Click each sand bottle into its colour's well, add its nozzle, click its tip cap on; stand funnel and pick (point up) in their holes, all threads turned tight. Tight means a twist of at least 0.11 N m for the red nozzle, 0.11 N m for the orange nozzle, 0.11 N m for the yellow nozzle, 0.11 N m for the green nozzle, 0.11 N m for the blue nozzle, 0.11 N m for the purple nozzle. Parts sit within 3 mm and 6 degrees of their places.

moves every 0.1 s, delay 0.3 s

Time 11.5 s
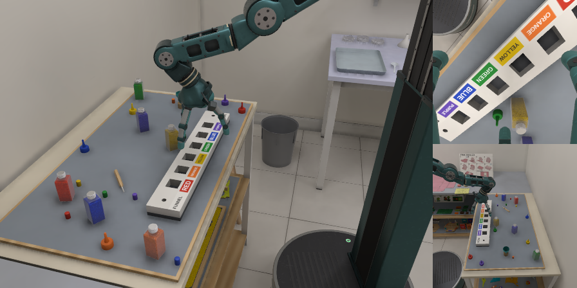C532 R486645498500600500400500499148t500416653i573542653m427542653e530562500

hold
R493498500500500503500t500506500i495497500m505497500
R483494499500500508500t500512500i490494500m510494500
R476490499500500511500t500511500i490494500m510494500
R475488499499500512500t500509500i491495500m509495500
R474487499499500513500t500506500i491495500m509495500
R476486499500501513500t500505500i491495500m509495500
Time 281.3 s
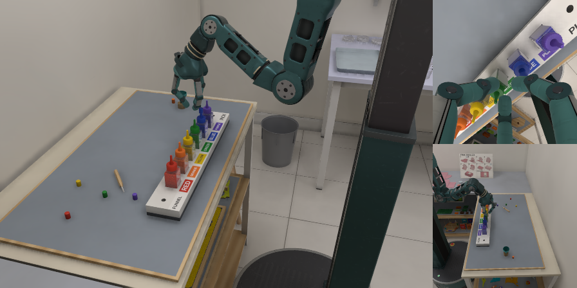C532 R474634514501600499600499504026t500479652i519511652m482510652e545604490

R463523445499489501500
R468525443500490501500
R473528441500490501500
R478528439500490501500
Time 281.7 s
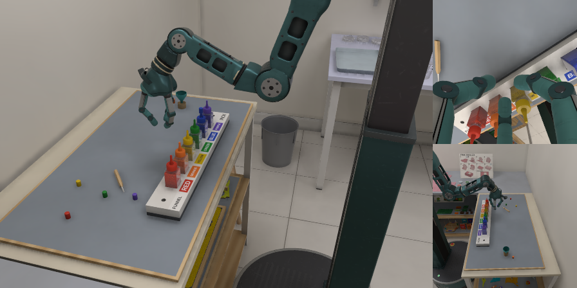C532 R458640496501600499598499519028t500478652i519511652m481511653e535601487

R484528438500489501500
R490527440500490502500
R496525457500493502500
R499521476500496501500
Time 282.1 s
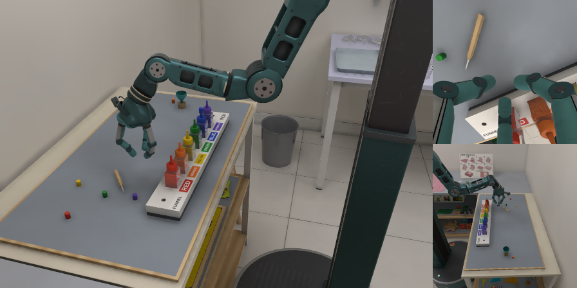C532 R447651471502600499594499533028t500477652i519511652m481511653e528599480

R500513492
hold
hold
hold
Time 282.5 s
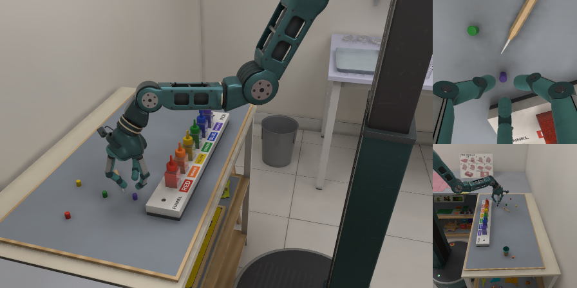C532 R445661455501600500591499542028t500477652i519511652m481511653e525597476

R501511499t500502500i499499500m501499500
R501521499t500502499i497498499m504498498
R501521499t500501500i499499500m501499500
R499513500t500502500i498499500m503498499
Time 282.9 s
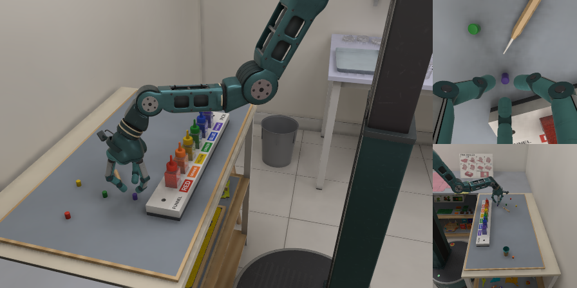C532 R445661456500600500591500542028t500478652i519511652m481511653e525597476

Rt500504499i495497498m506496498
Rt500500501i499500500m501500500
R501500500t500499501i502501501m498501501
hold
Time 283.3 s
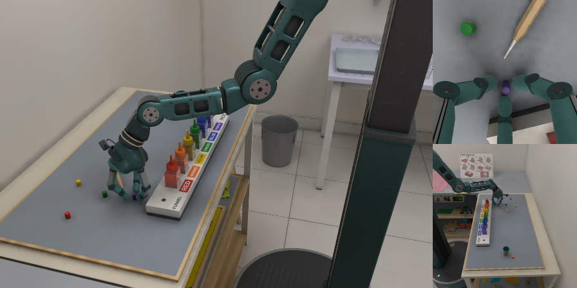C532 R445669455501600500591500542023t500480652i517510652m484509652e524597475

Ri502501501m497502501
hold
Rt500505500i496498500m504498500
R500501500
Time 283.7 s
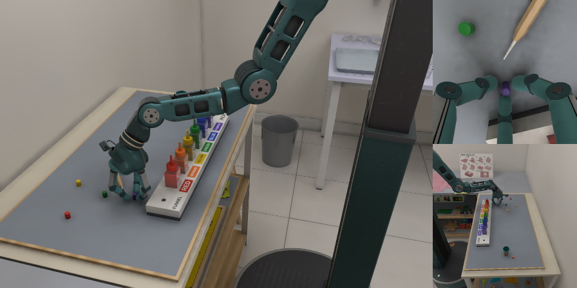C532 R445669455500600500591500542024t500480653i518510652m483510652e524597475

Rt500506500i496497500
Rt500505500i496497500m504498500
Rt500505500i496497500m504498500
Rt500505500i495497500m504498500
Rt500502499i497499499m502499499
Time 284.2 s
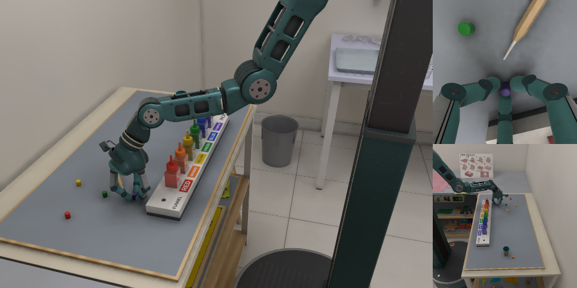C532 R445669455500600500591500542014t500486653i514508653m487508652e524597475

Rt500505497i493496496m506496496
R500496501t500507496i491495494m509495494
R500488502
R499481514500502500500t500506497
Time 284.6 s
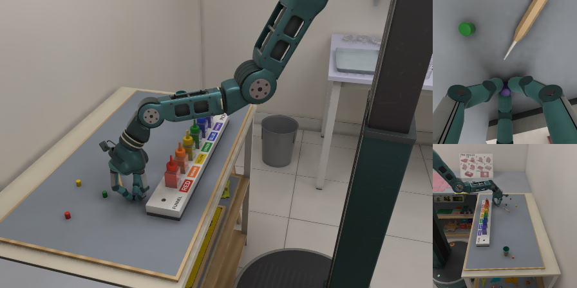C532 R445669455500600500591500542010t500488653i512507653m488507653e524597475

R499480533499506500500
R500481549499509500500i493496496m508495496
R503483555499510500500
R506482555500511500500
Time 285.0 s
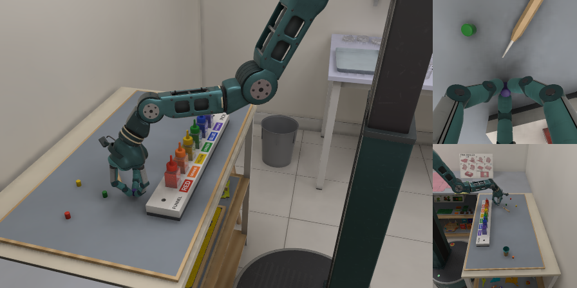C532 R445663461500600499592500538008t500489652i511506652m488507652e526598478

R510483554500510499500
R513483553500510499500
R516483553500510500500
R520483551501510500500
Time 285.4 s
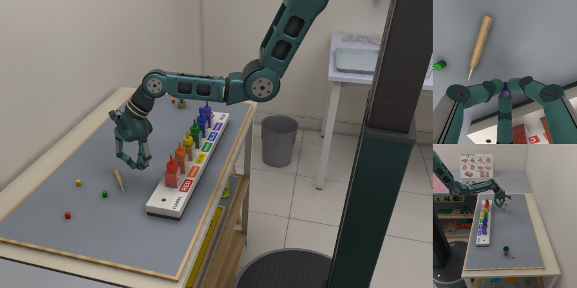C532 R447656481500600498597501526008t500489652i511506652m488507652e530600485

R523482550501510500500
R526482548501510500500
R529482546501510500500
R532483543501510499500
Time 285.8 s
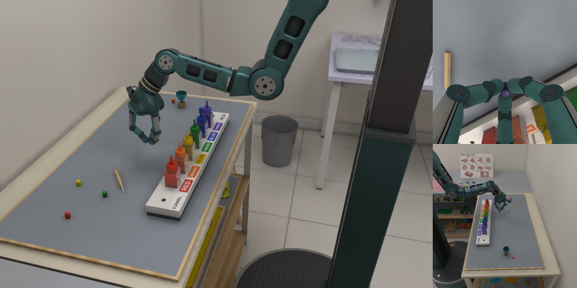C532 R454649503499600498599501512008t500489652i511506652m488507652e536601490

R535483541501509499500
R538482539501509499500
R541482536501510500500
R543482533502510500500
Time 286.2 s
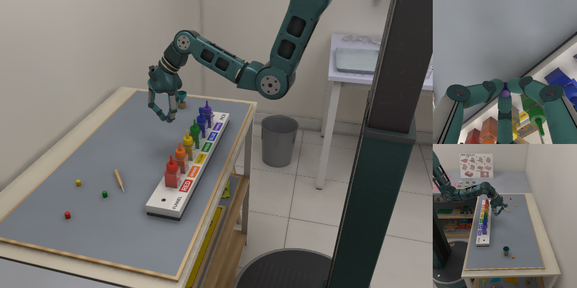C532 R466642522499600499600501497008t500489652i511506652m488507652e542602493

R545484529502510499500
R538490521501508499500
R523502512501505499500
R509508505
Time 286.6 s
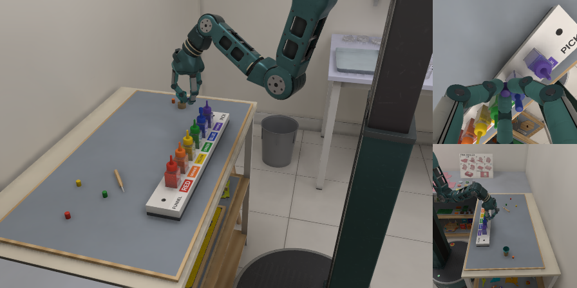C532 R486633538498600501598502482008t500489652i511506652m488507652e548604494

R502506501i493497496
R500502500i493497496
Ri493497496
R500500500i493497497m509495495
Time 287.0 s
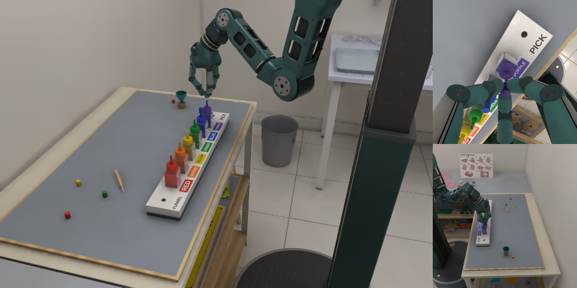C532 R492634541499600502597501478008t500489652i511506652m488507652e551604492

R500502500500500499500i493498497
R500507500499500498500i493498497
R499511500i492497496
R499512500i492498497
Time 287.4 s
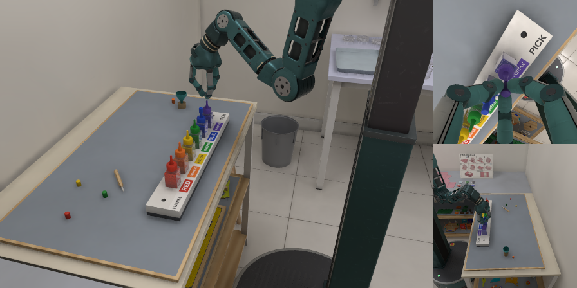C532 R492635541499600502597501478008t500489652i511506652m488507652e551604492

R500509500i492498497
Ri492498497
Ri492498496
Ri492498496
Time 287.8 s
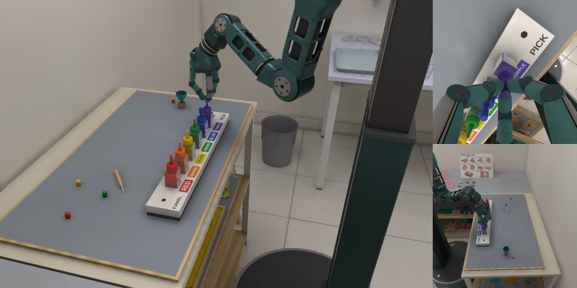C532 R492639541501600501597499478008t500489652i511506652m488507652e552604492

Ri492498496
R500503500t500512494i485493492m516490490
R500508500t499520488i475488483m526485481
R500512500t499524484i470485477m531482475
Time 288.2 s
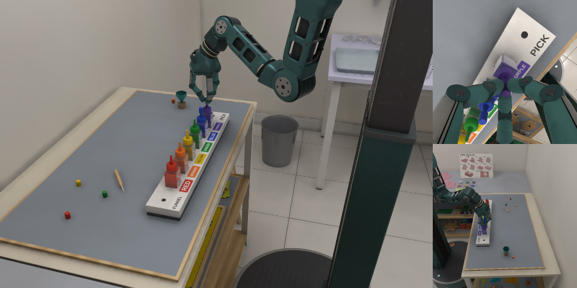C532 R492639541501600501597499478008t500489652i511506652m488507652e552604492

R500513499i470485477m531482475
R500514499i471485478
R500515499499500499500i472484477m530483476
R500515499
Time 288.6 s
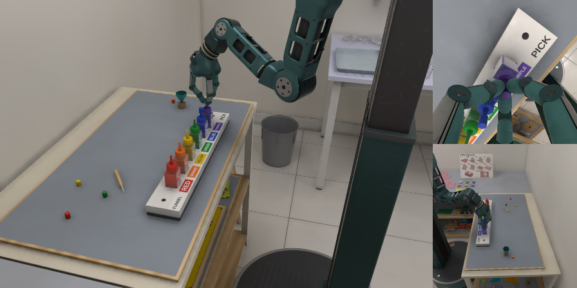C532 R492641541500600501597500478005t500492651i510506651m489506651e552604491

hold
R501512499
R501507499
R501503499
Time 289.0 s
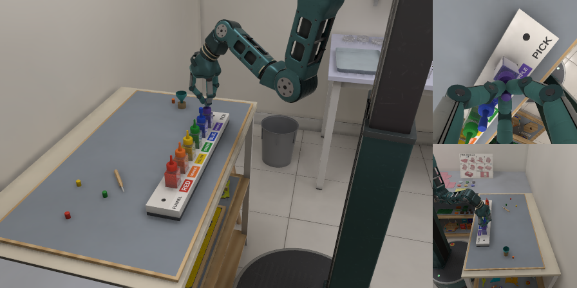C532 R492642541500600502597501477005t500492650i509505650m488507651e552604491

R500501499
R500500499
hold
hold
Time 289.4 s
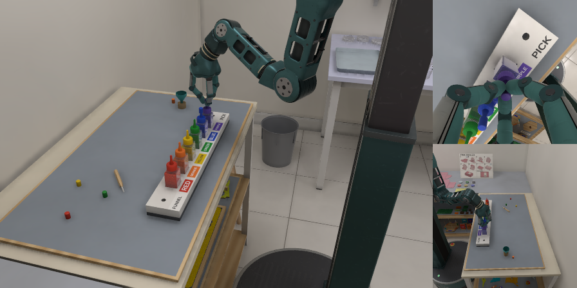C532 R492641541501600501597500477005t500492650i509505650m488507651e552604491

R500499499
R500498499
R500497499
hold
hold
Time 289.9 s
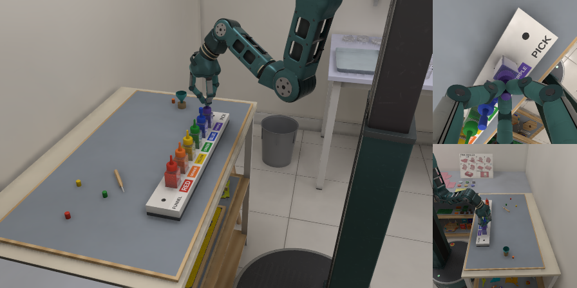C532 R492641541501600501597499478005t500492650i509505650m488507651e552604491

R500499499t500512493i485491490m517490490
Rt500500499i499500500m501500500
Rt500499500i501500500m499500500
R500498499t500499500i501500500m499501500
R500489500t500499499i501500499m498501499
